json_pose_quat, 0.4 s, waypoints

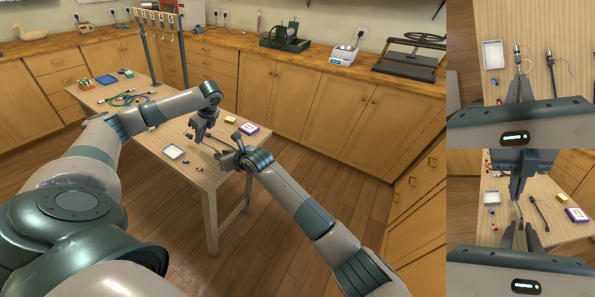R 553 427 871, 27 78 -56, 94 -33 -1, 28. L 567 564 867, -1 32 -95, 100 4 0, 6. Camera 120 57 1422, 57 47 -67, 64 -77 0
{"right": {"position": [0.553, 0.427, 0.871], "rotation": [0.272, -0.723, -0.509, -0.380], "gripper": 0.028}, "left": {"position": [0.567, 0.564, 0.867], "rotation": [0.115, -0.685, -0.711, -0.113], "gripper": 0.006}}

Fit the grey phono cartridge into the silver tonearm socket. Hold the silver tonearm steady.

{"right": {"position": [0.542, 0.395, 0.925], "gripper": 0.054}, "left": {"position": [0.567, 0.573, 0.867], "rotation": [0.114, -0.691, -0.705, -0.113], "gripper": 0.000}}
